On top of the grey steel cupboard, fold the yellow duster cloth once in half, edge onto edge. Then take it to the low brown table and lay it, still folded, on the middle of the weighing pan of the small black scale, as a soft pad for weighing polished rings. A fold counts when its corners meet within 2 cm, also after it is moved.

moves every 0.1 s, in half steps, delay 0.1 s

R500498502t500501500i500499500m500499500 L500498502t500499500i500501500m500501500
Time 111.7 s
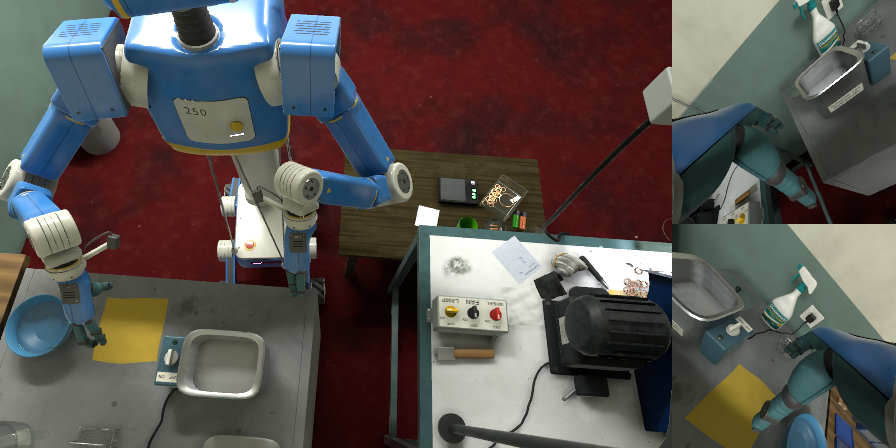C567 R386728298500600500504500400096t515488623i521606624m504606625e332722370 L487727323500600500496500600096t515512623i521394624m504394625e541733379

R498500502t500512501i500488501m500488500 L492500501t500489501i500512501m500512500e503494493
R496504503t500511501i500486501 L478504502500502500500i500514501e508486487
R492508503t500514501i500487500m500488500 L455512499500504500500t500486501i500513500m500512500e508478474
R488514502500498498500t500513500i500488500m500488500 L435520498500504502500t500487500i500512500m500512500e502472461
R486520502t500512500i500488500m500488500 L418524497498506502500t500487500i500512500m500512500e488474449
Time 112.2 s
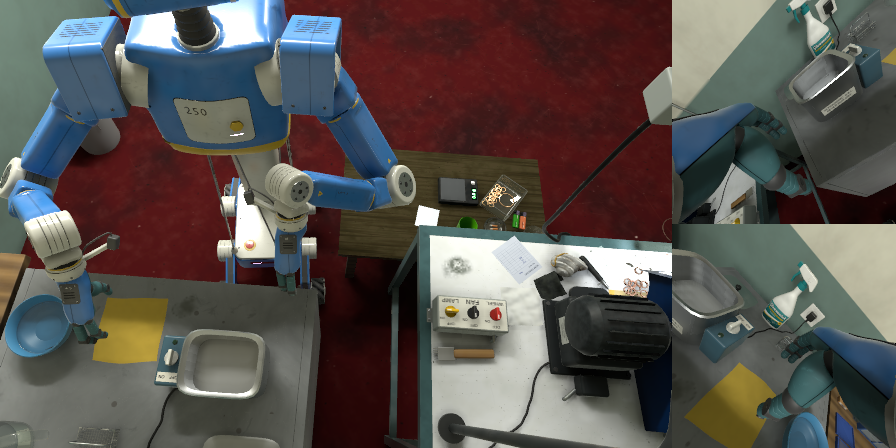C567 R385730298500600500504500400075t515502625i521590625m504593625e331722372 L481729323500600500498500600075t515498625i521410625m504407625e542731376

R482524503500498498500t500512500i500488500m500488500 L408528497498506502500t500488500i500512500m500512500e464492451
R480528503500496500500t500511500i500488500m500488500 L404530497500506502500t500489500i500512500m500512500e440508457
R478532504500496498500t500510500i500495500m500489500 L404528497501508504500t500490500i500505500m500511500
R476536504t500502500i500495500m500495500 L402528498499508504500t500498500i500505500m500505500
R476536504498496498500t500503500i500498500m500497500 L404530497498508502500t500498500i500502500m500503500
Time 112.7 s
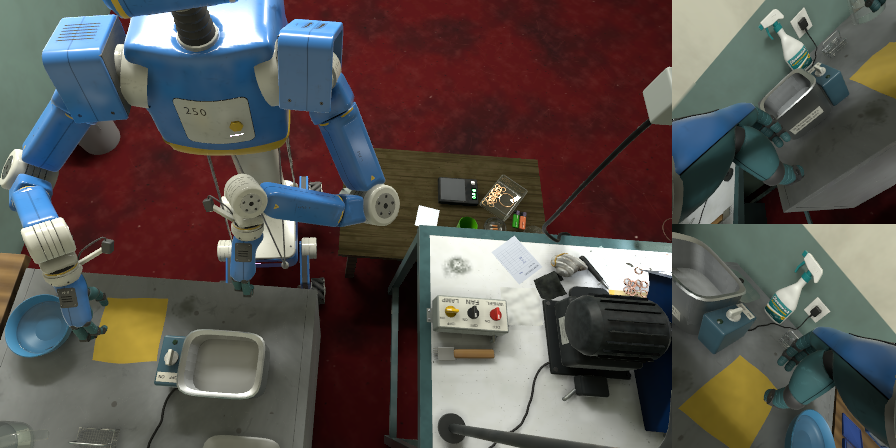C567 R381737298501600501507500400042t515518625i521574625m504575625e329724379 L458737322499600500503500600042t515482624i521426625m504425625e531729364

R477536506t500502499i500497499m500498499 L406528497500508502500t500501500i500501500
R477536506500496498500t501515497i500491498m500494498 L404528497500506502500t500490498i500506499m500504499
R478536504t500506499i500496499m500498499 L404530497499506504500t500499500i500501500m500501500e430504481
R478536502500496498500t501513498i500492499m500496500 L404530497499508504500t500490498i500506499m500504499
R478536504t499494501i500505501m500503501 L406530497498508502500t500502501i500497501m500499501e434496482
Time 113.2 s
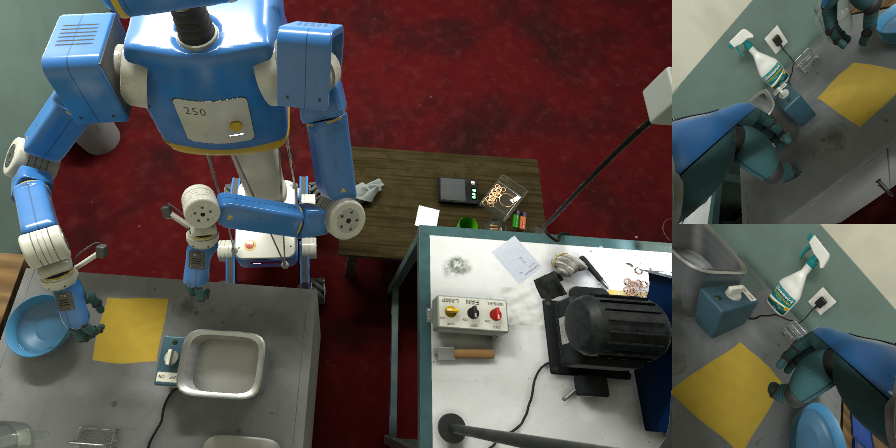C567 R374747299503600500510500400025t516528623i521566624m504569624e326726388 L432746320497600500509500600031t515476624i521431625m504429625e511732358

R476536504500496498500 L406528497498506502500m500499500e439480471
R479536505t499491502m500503501 L409530490499506504500e439478475
R478534504500498498500 L414532482501508504500i500499500m500499500e437486488
R480532503498498498500 L426534465501508504500e442488493
R482528503498496498500 L441536447
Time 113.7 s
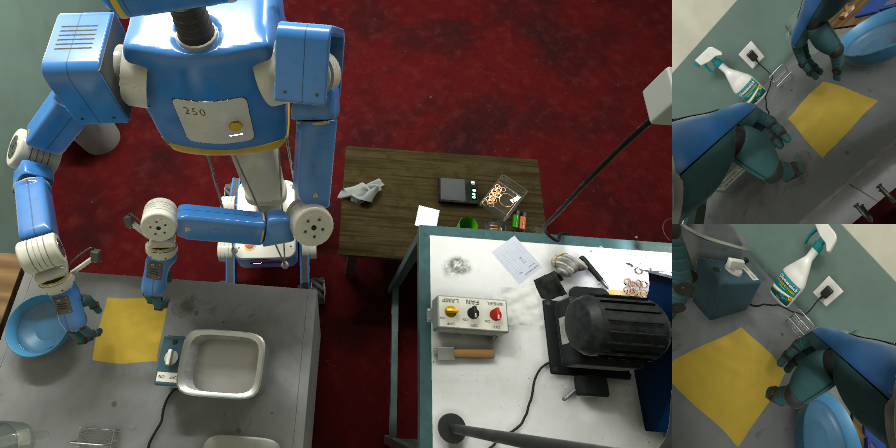C567 R367759299505600500513500401035t515522625i521571625m504572625e325728396 L404756317495600500517500599035t515478625i521428626m504428625e494728352

R488522504 L459536436498502502500
R490516502 L475532433498502502500
R492512503500498500500 L487524443
R494508503 L493516459
R498506502 L496508478
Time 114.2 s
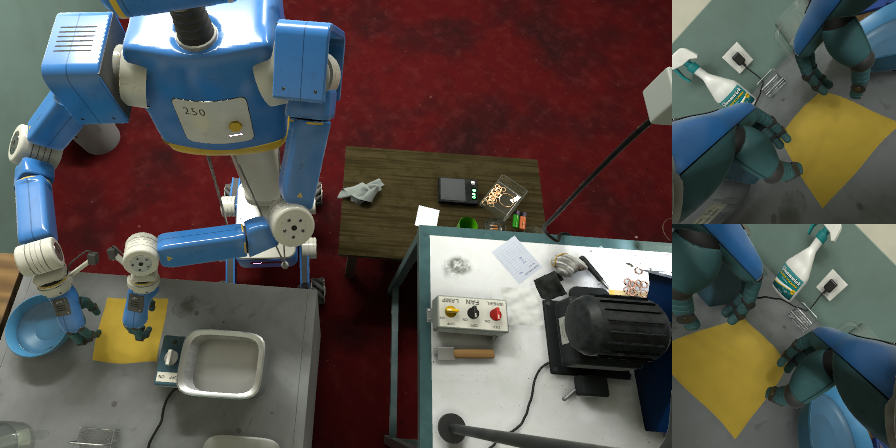C567 R364765299506600500515499401035t515522625i521571625m504572625e325728399 L395765301495600500519501598035t515478625i521428626m504428625e483725351

R502504502 L501506492
R503502504
L502500502
R502498502 L502498502
hold
hold
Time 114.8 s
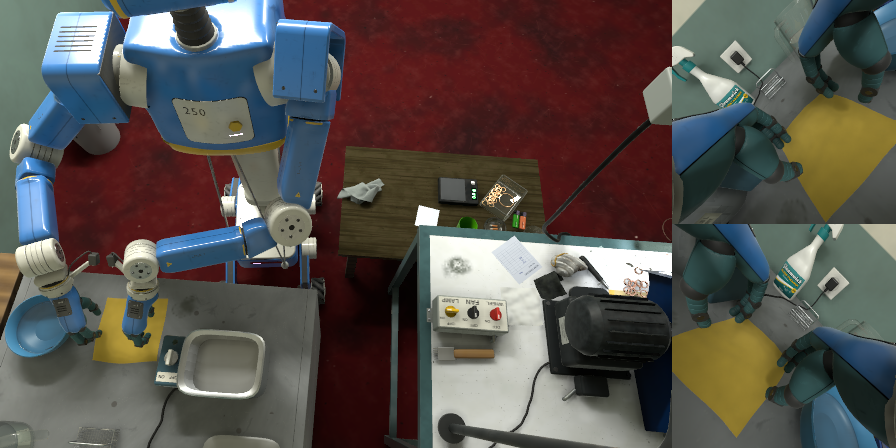C567 R363767299506600500515499401035t515522625i521571625m504572626e325729400 L394767299494600500519501598035t515478625i521428626m504428625e482724351

hold
L503496504500502500500
R503492504 L505494505
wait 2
L502496502
hold
R502498502 L502498502
R506508501 L504508501
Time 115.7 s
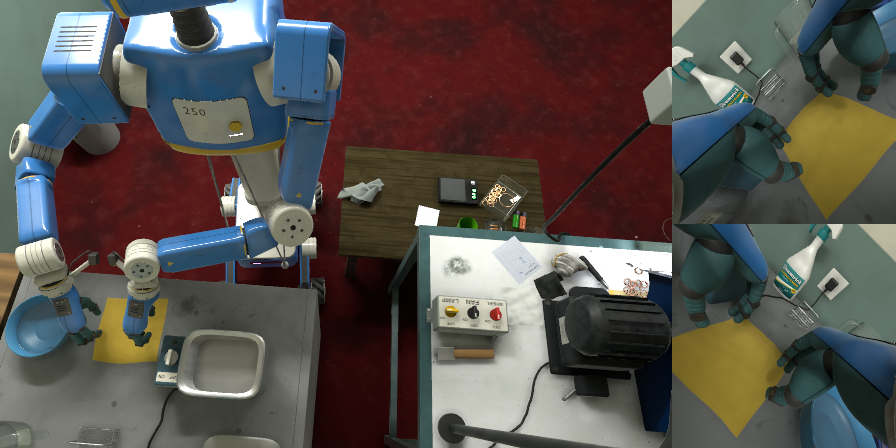C567 R363766299506600500515499401035t515522625i521571625m504572626e325729400 L394766299494600500520501598035t515478625i521428626m504428625e482724351

R508518501 L506520501
R508526501 L506528501500498500500
R507532503 L504530501
R505528503 L502526502
R502522502 L502522502e500502502
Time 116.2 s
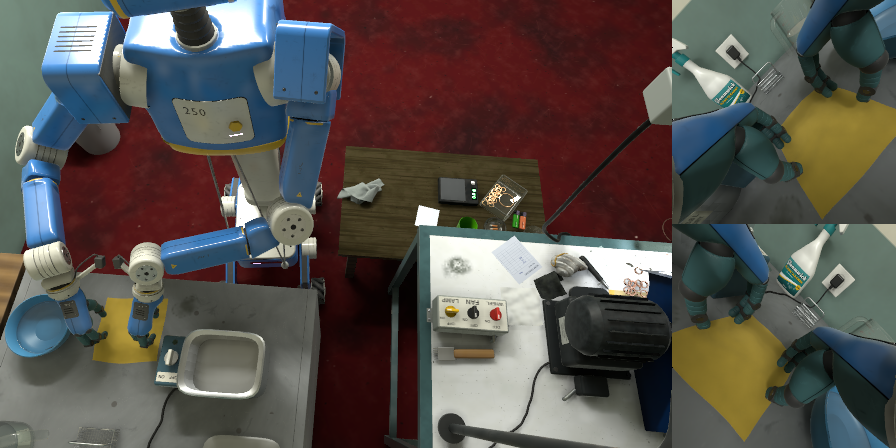C567 R365772299506600500515499401035t515522625i521571625m504572626e327731400 L395772299494600500519501598035t515478625i521428626m504428625e482726352

R500514502 L503512504
hold
L502500502
R502498502
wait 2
R502502502 L502504502
R502504502 L502506502
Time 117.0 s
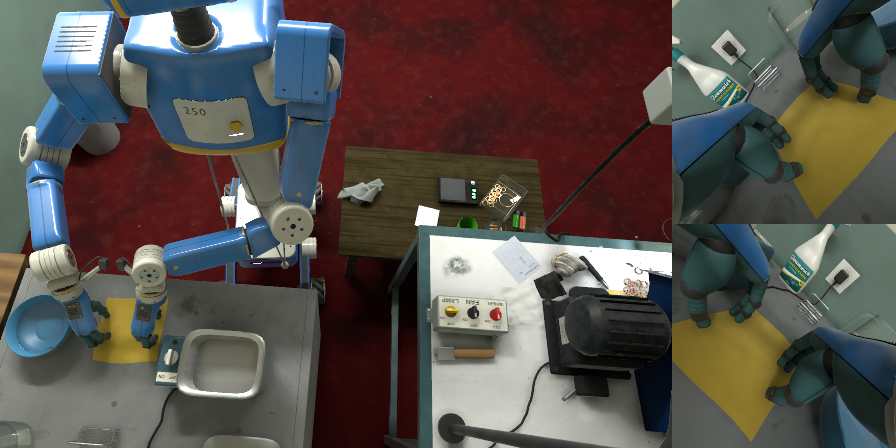C567 R365775299506600500515499401035t515522625i521571625m504572625e328732401 L395775299494600500519501598035t515478625i521428626m504428625e482727352

Rt501500499 L502508502t499501500
R500506500
hold
R500504500 Lt500502500
Rt500503500i500496500m500495500 Lt500496500i500506500m500504500
R500504502
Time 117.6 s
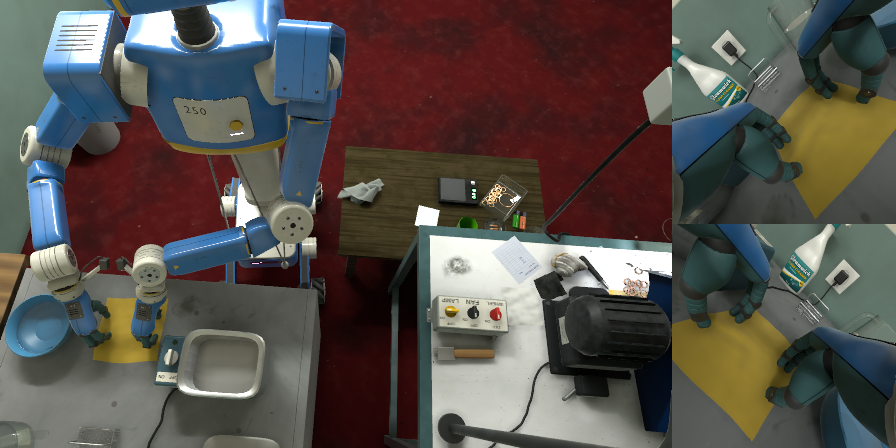C567 R365776299506600499516498401035t515522624i521571625m504571625e328732401 L395775299494600500519501598034t515478624i521428626m504428625e482727352

R500502502 L502506502i500506499m500504500
R501502504t500503501i500496501m500496501 L502506502t500496500i500506499m500504500
Rm500496501 L502506502t500496500i500505500m500504500
Rt500503500i500495500m500496500 Lt501496500m500504500
R501504504t500505500i500493500m500495500 L502506502t501495500i500504500m500504500
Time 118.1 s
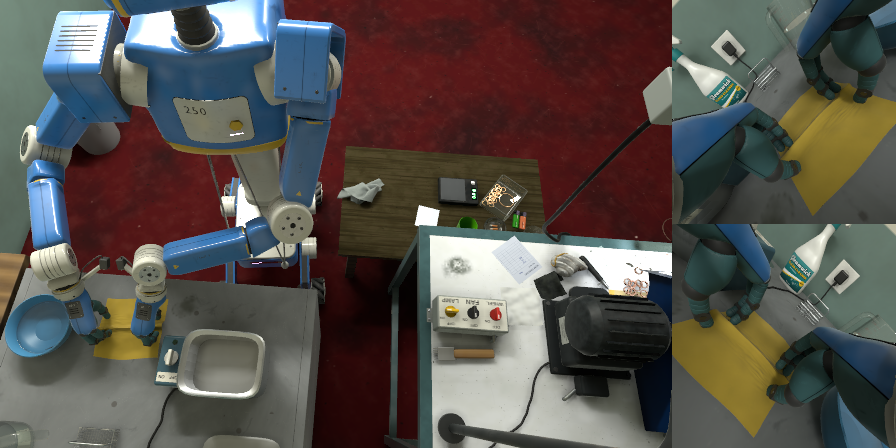C567 R365776300506600499516498401025t515525624i521566626m504564625e328732401 L395775300494600500519501598023t514474624i521437625m504435625e482727353

Rt500505500i500493500m500495500 L502506502t501495500i500505500m500504500
R500502502i500494500m500495500 L502504502t500495500i500505500m500504500
R500502502t500505500i500493499m500495500 Lt500495500i500505500m500504500
Rt500505500i500493499m500495500 Lt500495500i500505500m500504500
R498500502t500505500i500494500m500495500 L504504501t500495500i500506500m500504500
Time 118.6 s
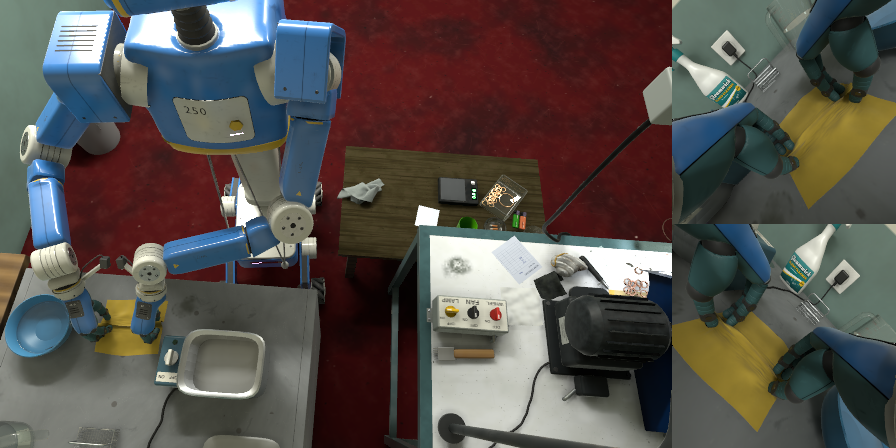C567 R365776300506600500516499401011t515531624i521556626m504557625e328732402 L395775300494600500519501598011t515468624i521444626m504441625e482727353

Rt500505500i500495500m500495500 L504502501t500495500i500506499m500504500
Rt500505500i500494499m500495500 Lt500495500i500506498m500504500
Rt500506500m500495500 Lt500495500i500505499m500504501
R500500502t500507500m500495500 Lt500494500m500504500
Rt500504499i500499500m500499500 Lt500499499m500505500
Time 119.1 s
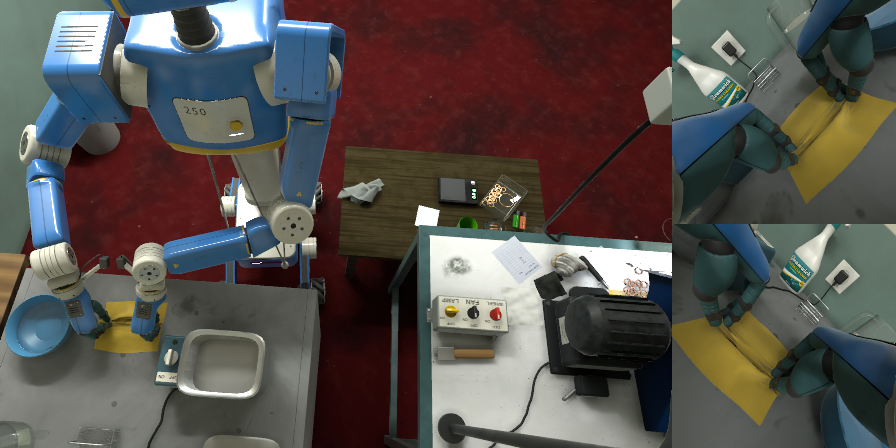C567 R365775300506600499516499401000t515536625i521549625m504550626e328732402 L395775300494600500519501598000t515463625i522449625m505447625e482727353

Rt500508497i499495498m500497498 Lm500505500
Rt500512496i499492497m500496498 Lt500495499i499502500m500501500
Rt501515496i499492497m500495498 Lt500490498i499504499m500500499
R500494502t501515495 L504496501t501486497i499506498m500500499
R500482500 L504484499t501484495i499509497m500503498
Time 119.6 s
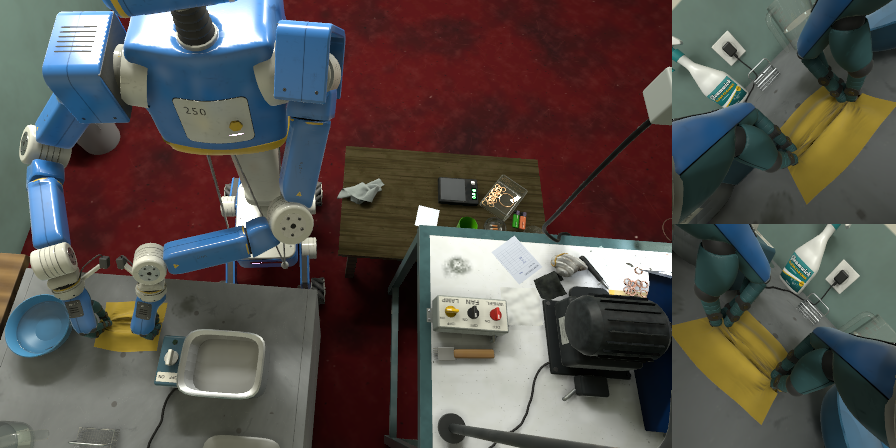C567 R365775300506600500516499401000t515538625i521546624m504547625e328732402 L395775300494600500519501598000t515463625i521450626m505450625e482727353

R502468498t502512496 L502468498
R502458498 L502458498
R502456498 L502456500
R502462500 L502462500
R504474499t502502499i499502500m500503500 L502474500
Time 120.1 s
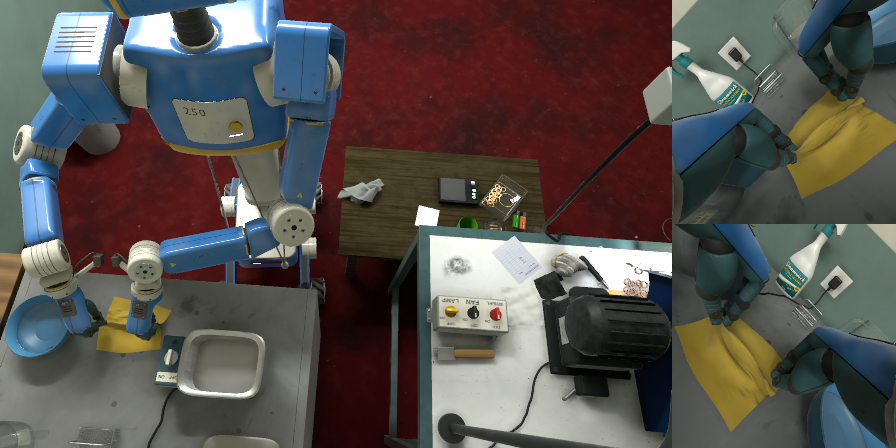C567 R365768300506600500515499401000t514540624i522546624m504546625e326730400 L395768299494600500519501598000t515461625i522449626m504449625e483725351

R502486502i499503500
Rt502504499i499502500
Rt502507498i500499499m500500499
Rt502506499i500501500m500500499
Rt502505499m500501500
Rt502504499m500500501
Ri501502501
Rt502503499
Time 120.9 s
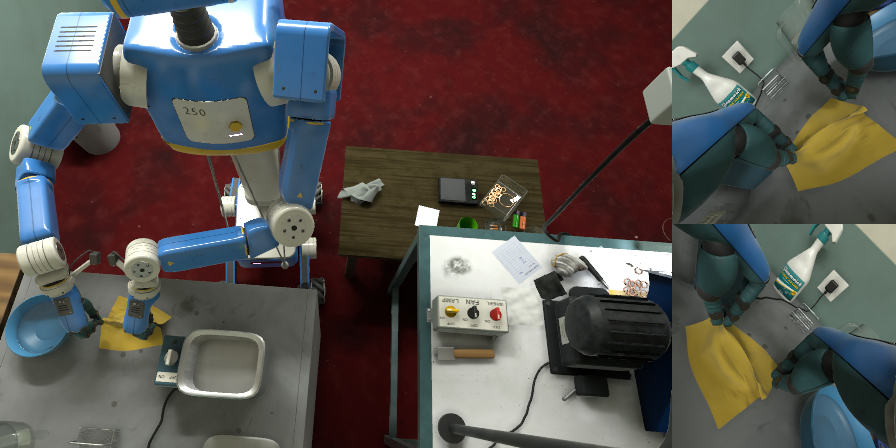C567 R365765299506600500515499401000t513539625i521547624m504550625e325729399 L395765299494600500519501598000t515461625i522449626m504449625e483724350

Ri501502501
Ri500501500
Rt501503499m500500499
hold
hold
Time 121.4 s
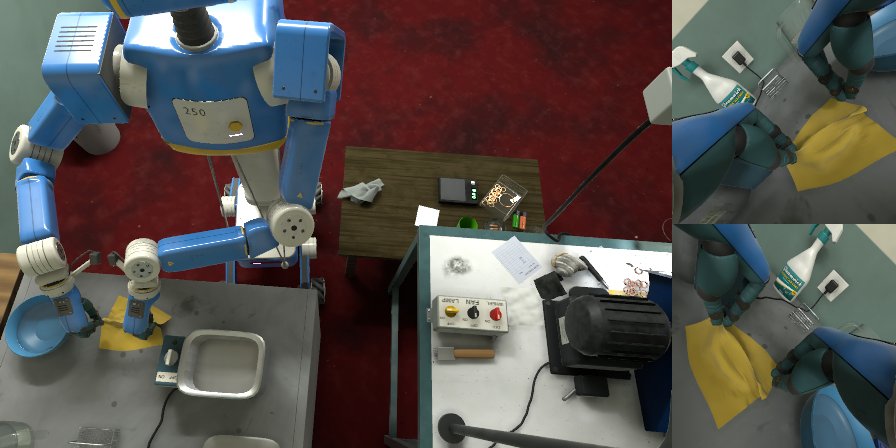C567 R365765299506600500515499401000t513540624i521548625m504550625e325729399 L395765299494600500519501598000t515461625i522449626m504449625e483724350

Ri500501500
Rm500499500
hold
hold
Ri501502500
hold
hold
Ri500503500
hold
Rt501503499
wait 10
Ri501503500
hold
hold
hold
hold
hold
hold
hold
hold
hold
L502500502
Rt501497499i502509501m500505500 L502506502
R502498500t501489500i502517502m500514501 L501510504
Rt500484500i501519501m500518500 L501512504
R502498502t500487500i500515500 L502514502
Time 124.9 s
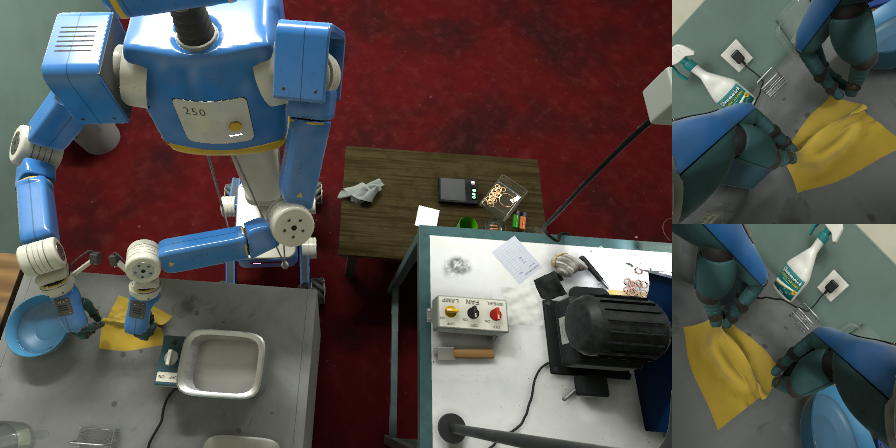C567 R365765299506600500515499401003t514536624i523555626m504555625e325729399 L395767299494600500519501598000t515461625i522449626m504449625e483725351

Ri498508499m500507500 L502516502
Rt501498500 L502516502
L502514502
Ri500499500 L502512502e500498500
Ri500499500 L502512502
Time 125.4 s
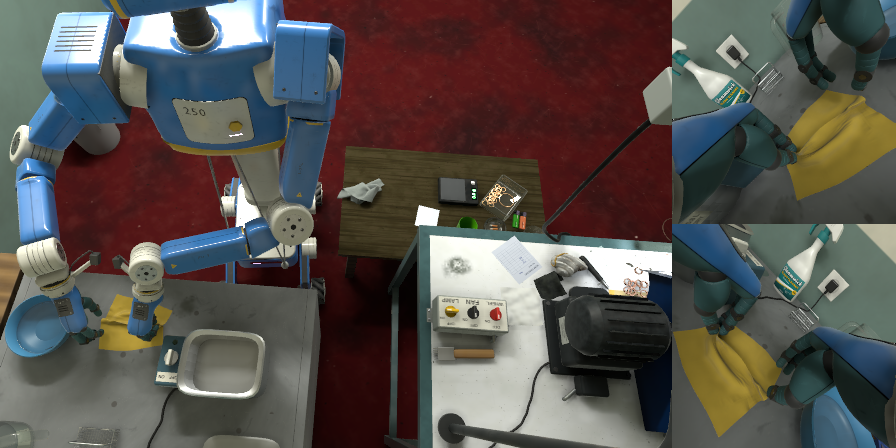C567 R365765299506600500515499401030t514524624i522570625m504568625e325729399 L395772299494600500519501598000t515461625i522449626m504449625e482726352

Rt501501500 L502508502
R502498502 L503506504
hold
L502498502
hold
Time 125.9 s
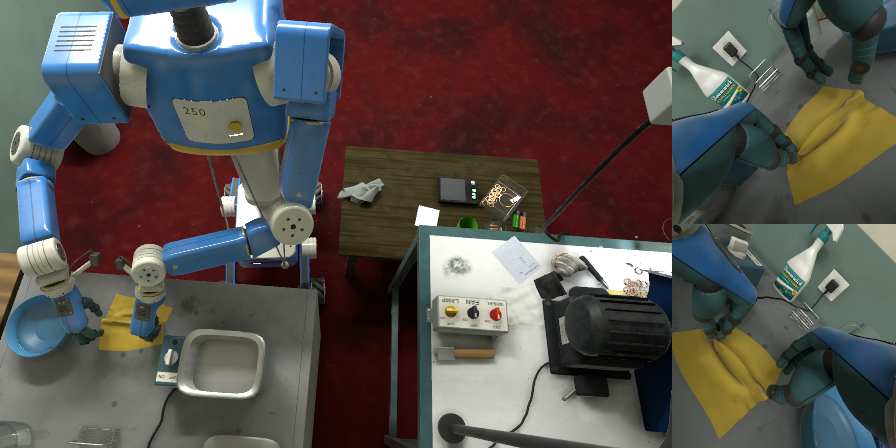C567 R365765299506600500515499401029t515525624i522569625m504568625e325729399 L395774299494600500519501598000t515461625i522449626m504449625e483727352

hold
R501504508500506500500
R503514516500512500500
R505522519500516500500
R505526519500518500500
R504530513
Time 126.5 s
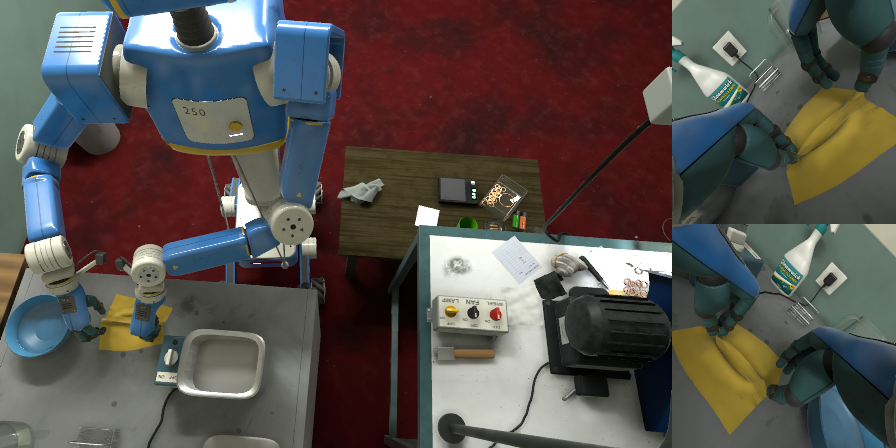C567 R365769301506600499508499400029t515525624i522569625m504568625e327731402 L395774299494600500519501598000t515461625i522449626m504449625e483726352

R503528508
R501524504
R501520504
R502510502
Ri499499500
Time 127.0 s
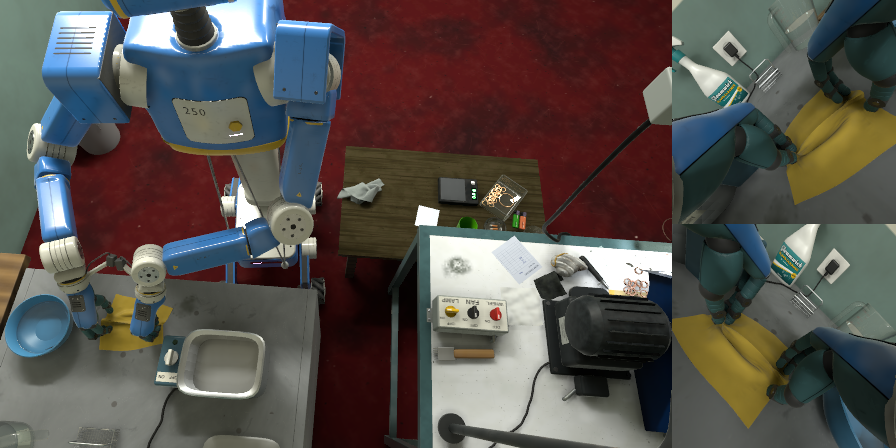C567 R365776303506600499503499400029t515525624i522569625m504568625e330734405 L395774299494600500519501598000t515461625i522449626m504449625e483726352

Rt500504500i499496499m500499500
Rt501508499i499494499m500498500
Rt501509498i500494498m500497499
R501506504t501508498i500495499m500497499
R501504506m500498500
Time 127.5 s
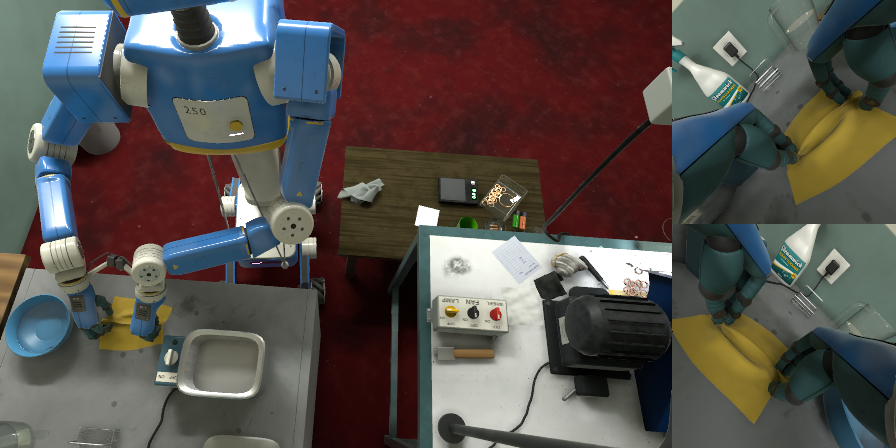C567 R365776303506600499503499400018t516531623i521563624m504566624e330734405 L395774299494600500519501598000t514461625i522449626m504449625e482726352

R501502506
R501502506t500502500i500498500m500499501
R501502506m500499501
R501500506t500502500i500498500m500499501
R501500508t500502500i500498500m500499501
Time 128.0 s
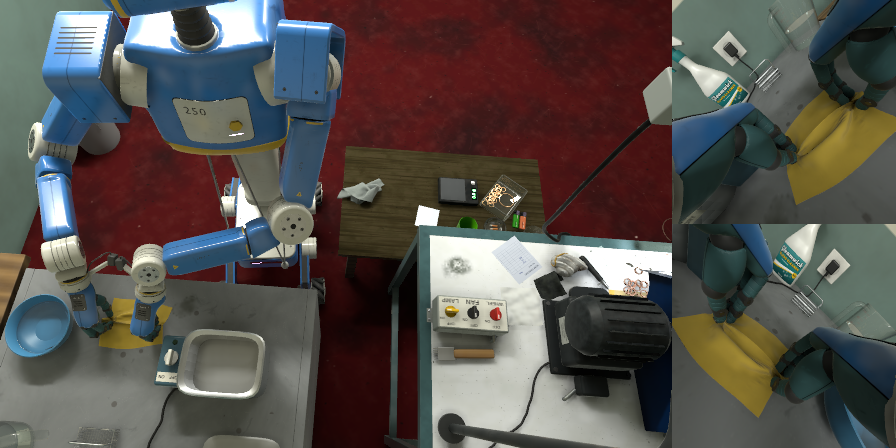C567 R365776304506600499503498400010t516536622i521560624m504562623e330734406 L395774299494600500519501598000t515461625i522449626m504449625e482726352

Rt500502500i500498500m500499501
R501500506m500499501
Rt500502500i500498500m500499501
Rm500499501
R501500504t500502500i500498500m500499501
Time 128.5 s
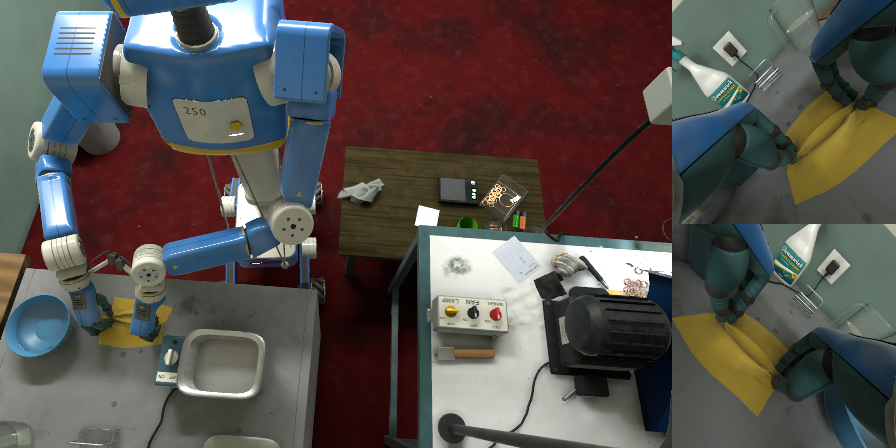C567 R366776304506600499503498400004t516539622i521557624m504559624e330734406 L395774299494600500519501598000t514461625i522449626m504449625e482726352

R501498504i500498499m500499500
Rt499502499i500498499m500499500
Rt499502499i500498499m500499500
Ri500498500
Rt500502500
hold
hold
Rt500503499m500499500
R502496502i500498499
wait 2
R502484500m500499500 L500486502500504500500
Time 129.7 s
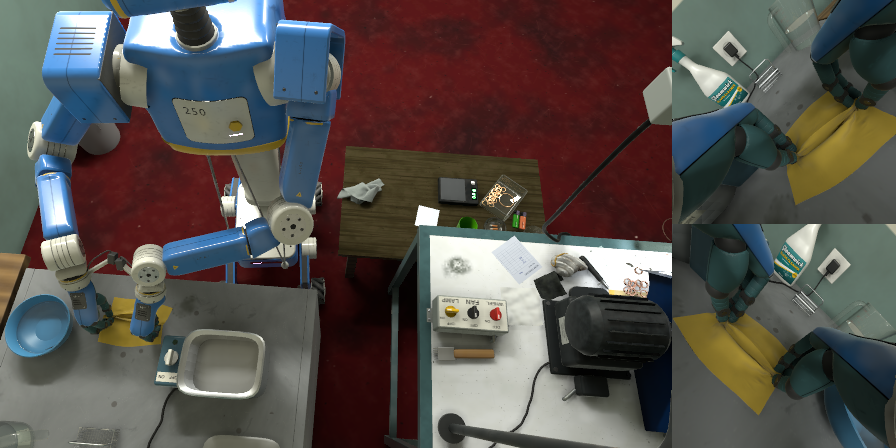C567 R365776305506600499503499400000t516541622i521555624m504557624e330734406 L395774299494600500519501598000t515461625i522449626m504449625e482726352

R502470498 L502476502500510500500
R501460496 L502466502500512500500
R502456498 L502464502500514500500
R502460498 L500466502500512502500
R502468498 L502472502500510502500
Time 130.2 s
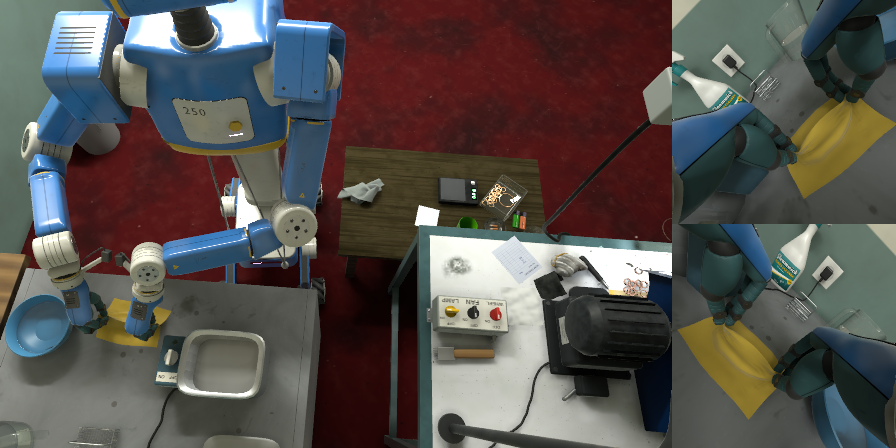C567 R365768304506600499503499400000t516541622i521555624m504557624e328732404 L395768299494600501528501596000t514461625i522449626m504449625e485725350

R502482500 L502482502500506500500
hold
hold
R500496502
R500494500 L501496504
R497484496500496500500 L498484502500494500500
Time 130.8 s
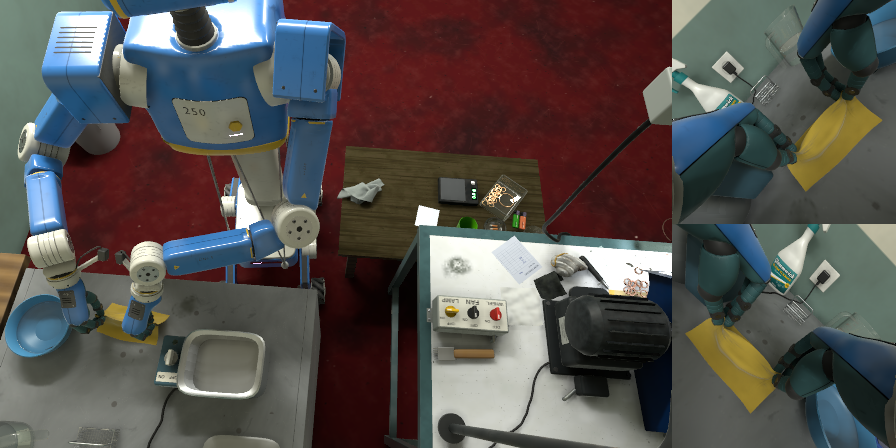C567 R365765303506600499503499400000t516541622i521555624m504557624e327731403 L395765299494600501532501595000t514461625i522449626m504449625e486723349

R494472491500490500500 L494470501500488500500
R492460487500484500500 L490460504500484500500
R490458489500484500500 L491458509500482500500
R493468507500488500500 L493470521498488500500
R498486523 L501488528e498500500
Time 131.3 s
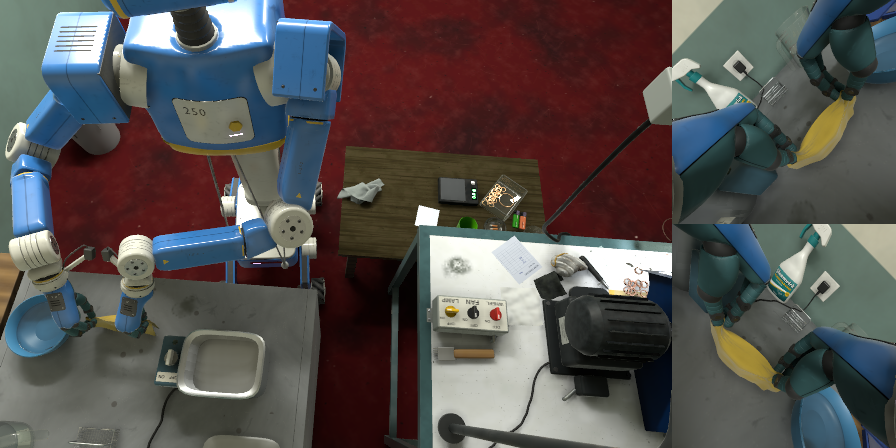C567 R363758300506600500513499401000t516541622i521555624m504557624e323727399 L393758299494600501521500598000t514461625i522449626m504449625e481722348

R500506512 L504508512
R502518488 L504520485
R503524469 L503526467
R501524459 L501524459e492482487
R501524457 L499522458e491472481
